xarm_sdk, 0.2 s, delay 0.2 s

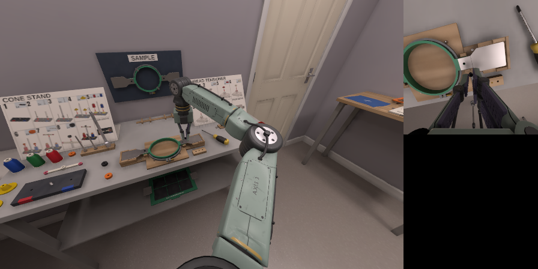R 778 152 73, 0 0 -100, 26 -97 0, 8. Base. Camera 243 10 481, 80 9 -59, 11 -99 0
arm.set_servo_cartesian([778.2, 152.5, 72.6, -179.9, -0.1, 14.8])
arm.set_gripper_position(54)
base.move(0.0, 0.0, 0.0)

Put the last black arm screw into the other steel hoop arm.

arm.set_servo_cartesian([789.2, 169.3, 66.3, -180.0, -0.3, 36.8])
arm.set_gripper_position(43)
base.move(0.1, 0.1, 0.0)
